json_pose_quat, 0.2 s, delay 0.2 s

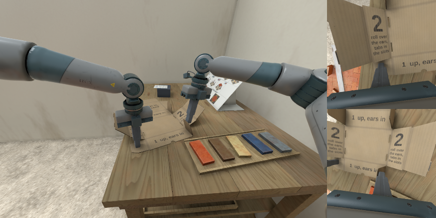R 595 -201 71, -5 16 -99, 26 -95 -17, 0. L 528 46 15, 0 3 -100, 26 -96 -3, 0. Base. Head -8 28. Camera 144 -14 389, 87 -12 -48, -14 -99 0
{"right": {"position": [0.595, -0.201, 0.071], "rotation": [0.085, -0.988, -0.131, 0.013], "gripper": 0.000}, "left": {"position": [0.528, 0.046, 0.015], "rotation": [0.016, -0.991, -0.132, -0.001], "gripper": 0.000}, "base": [0.000, 0.000, 0.000], "head": [-0.141, 0.496]}

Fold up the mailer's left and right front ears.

{"right": {"position": [0.584, -0.164, 0.023], "rotation": [0.120, -0.984, -0.131, 0.017]}, "left": {"position": [0.527, 0.047, 0.010], "rotation": [0.018, -0.991, -0.131, 0.003]}, "base": [0.000, 0.000, -0.001]}
